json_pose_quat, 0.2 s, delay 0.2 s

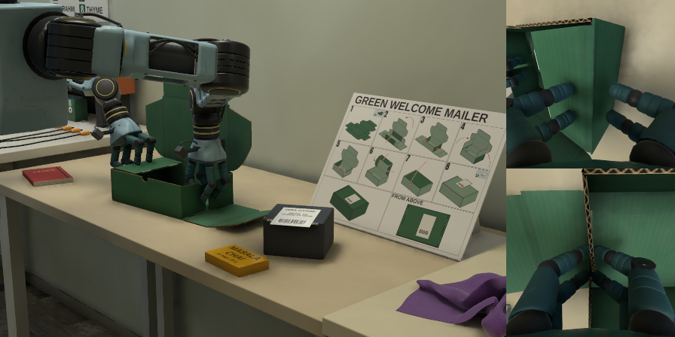R 477 -81 42, 0 0 -100, -10 100 0, 0, tips 19 -4 131, 19 10 127, -19 7 128, -19 -8 128. L 449 151 64, 5 -53 -84, -8 84 -54, 36, tips 19 26 111, 19 -26 110, -19 -26 110, -19 26 111. Base. Camera -624 -1462 524, 65 72 -23, 74 -67 -1
{"right": {"position": [0.477, -0.081, 0.042], "rotation": [0.001, -0.048, 0.999, 0.000], "gripper": 0.000, "thumb": [0.019, -0.004, 0.131], "index": [0.019, 0.010, 0.127], "middle": [-0.019, 0.007, 0.128], "ring": [-0.019, -0.008, 0.128]}, "left": {"position": [0.449, 0.151, 0.064], "rotation": [0.013, -0.046, 0.959, -0.279], "gripper": 0.036, "thumb": [0.019, 0.026, 0.111], "index": [0.019, -0.026, 0.110], "middle": [-0.019, -0.026, 0.110], "ring": [-0.019, 0.026, 0.111]}, "base": [0.000, 0.000, 0.000]}

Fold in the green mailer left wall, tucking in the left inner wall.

{"right": {"position": [0.478, -0.080, 0.041], "rotation": [0.000, -0.048, 0.999, 0.001], "thumb": [0.019, 0.005, 0.126], "index": [0.019, -0.001, 0.123], "middle": [-0.019, -0.003, 0.123], "ring": [-0.019, 0.002, 0.124]}, "left": {"position": [0.450, 0.148, 0.059], "rotation": [0.013, -0.044, 0.958, -0.283], "gripper": 0.037, "thumb": [0.019, 0.027, 0.111], "index": [0.019, -0.027, 0.110], "middle": [-0.019, -0.027, 0.111]}}
